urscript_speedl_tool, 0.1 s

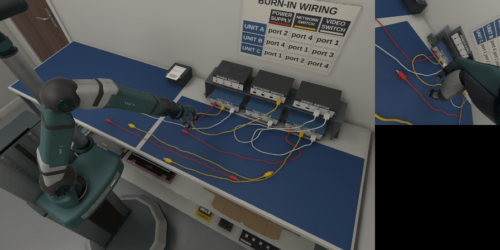R -60 845 667, 21 96 -16, 59 0 81, 15, tips 15 26 124, 15 68 125, 6 43 74. Base. Camera 1819, -8 78 62, 100 10 0

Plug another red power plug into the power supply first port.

speedl(in_tool([0.104, -0.009, 0.069, 0.01, 0.20, 0.09]), a=5)
rq_move(214)
set_thumb([0.000, 0.000, 0.000])
set_index([0.000, 0.000, 0.000])
set_middle([0.000, 0.000, 0.000])
set_base([0.000, 0.000, 0.00])
